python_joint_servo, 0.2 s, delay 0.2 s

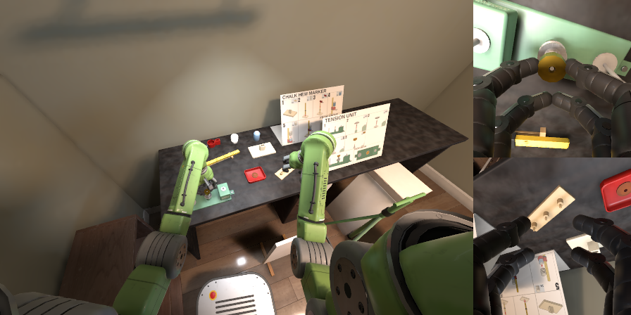R joints 16 -19 59 89 51 -135 -40, 505 -318 181, 38 -10 -92, 27 96 0, 39, tips 18 -28 147, 18 28 147, -18 28 146, -18 -27 146. L joints -16 -6 64 48 49 -134 0, 514 78 79, 0 0 -100, -42 91 0, 21, tips 19 18 146, 18 -19 146, -18 -6 143, -18 7 143. Torso joints 713. Base. Head -8 50. Camera 111 -11 765, 64 -9 -77, -14 -99 0
right.servo_j([0.280, -0.329, 1.038, 1.557, 0.890, -2.363, -0.694])
right.gripper.move(0.039)
right.move_thumb(0.018, -0.028, 0.147)
right.move_index(0.018, 0.028, 0.147)
right.move_middle(-0.018, 0.028, 0.146)
right.move_ring(-0.018, -0.027, 0.146)
left.servo_j([-0.273, -0.104, 1.116, 0.837, 0.864, -2.341, 0.007])
left.gripper.move(0.021)
left.move_thumb(0.019, 0.018, 0.146)
left.move_index(0.018, -0.019, 0.146)
left.move_middle(-0.018, -0.006, 0.143)
left.move_ring(-0.018, 0.007, 0.143)
torso.move(0.713)
base.move(0.000, 0.000, 0.000)
head.move(-0.140, 0.872)

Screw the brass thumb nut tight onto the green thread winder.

right.servo_j([0.280, -0.331, 1.039, 1.559, 0.891, -2.363, -0.694])
right.move_thumb(0.018, -0.027, 0.147)
right.move_index(0.018, 0.027, 0.147)
right.move_middle(-0.018, 0.027, 0.146)
left.servo_j([-0.309, -0.055, 0.990, 0.955, 0.914, -2.411, -0.844])
left.gripper.move(0.006)
left.move_thumb(0.018, 0.011, 0.143)
left.move_index(0.018, -0.006, 0.142)
left.move_middle(-0.018, -0.005, 0.143)
left.move_ring(-0.018, 0.006, 0.143)
